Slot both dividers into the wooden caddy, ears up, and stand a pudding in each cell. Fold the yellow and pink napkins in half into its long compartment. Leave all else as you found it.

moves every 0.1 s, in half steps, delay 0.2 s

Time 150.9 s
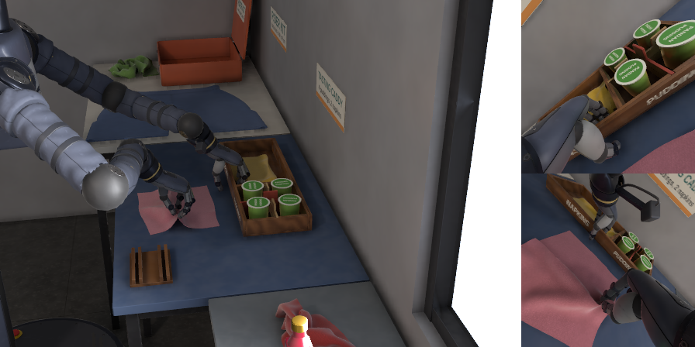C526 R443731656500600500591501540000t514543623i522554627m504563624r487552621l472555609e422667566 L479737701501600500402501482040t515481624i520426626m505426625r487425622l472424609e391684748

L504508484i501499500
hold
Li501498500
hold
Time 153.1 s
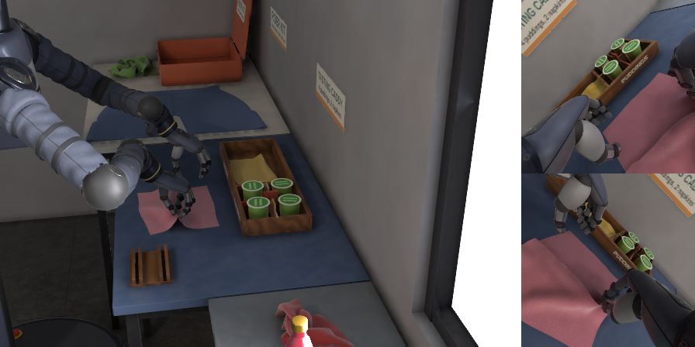C526 R443731656499600500591501540000t514543623i522554627m504563624r487552621l472555609e422667566 L448725699500600500400500504048t515484624i521421625m504421625r487422622l473420609e378685765

L460534502501506501500
L482534501
L494528500
L500516500499500501500
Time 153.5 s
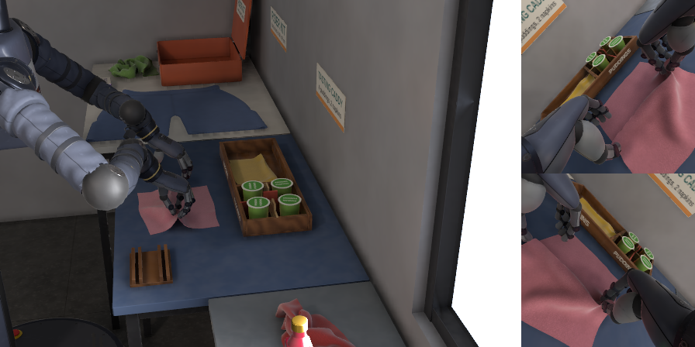C526 R443731656500600500591501540000t514543623i522554627m504563624r487552621l472555609e422667566 L435730700499600501401499511048t515484624i521422625m504421625r487422622l473420609e369686771

hold
hold
R500508500 L500506500
R500514500 L500514500
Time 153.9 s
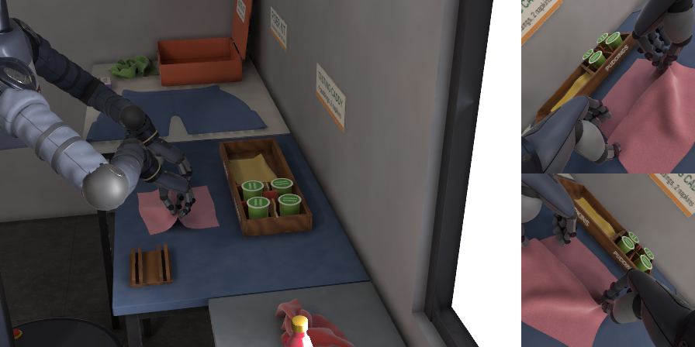C526 R443731656500600500591501540000t514543623i522554627m504563624r487552621l472555609e422667566 L435733700499600500401499511048t515484624i521422625m504421625r487422622l473420609e367687771

R500520500 L500518500501500499500
R500522500 L501520501
R497522500 L500520500
R500518500 L499516501499500499500
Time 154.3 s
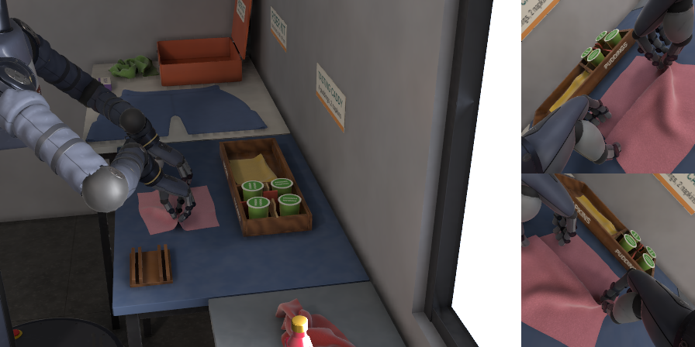C526 R444734656500600500591501540000t514543623i522554627m504563624r487552621l472555609e422669566 L435736700499600501401499511048t515484624i521422625m504421625r487422622l473420609e366688770

L499508501
hold
hold
hold
